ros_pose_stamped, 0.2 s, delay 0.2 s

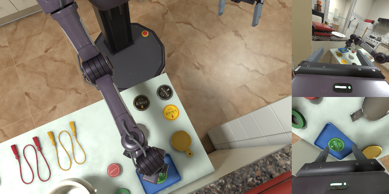R 693 -218 815, 18 5 -98, -65 76 -8, 76. L 418 244 1058, 72 -69 -7, -67 -71 20, 110. Camera 640 -230 1713, -22 13 -97, 51 86 0
right_pose: {position: {x: 0.6933, y: -0.2179, z: 0.8152}, orientation: {x: -0.349, y: 0.932, z: -0.009, w: 0.094}}
right_gripper: {position: 0.0758}
left_pose: {position: {x: 0.4180, y: 0.2443, z: 1.0581}, orientation: {x: 0.703, y: -0.203, z: 0.602, w: 0.319}}
left_gripper: {position: 0.1100}

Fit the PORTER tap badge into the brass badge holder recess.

right_pose: {position: {x: 0.6575, y: -0.1932, z: 0.8280}, orientation: {x: -0.571, y: 0.814, z: -0.031, w: 0.097}}
left_pose: {position: {x: 0.4175, y: 0.2448, z: 1.0582}, orientation: {x: 0.703, y: -0.203, z: 0.603, w: 0.318}}
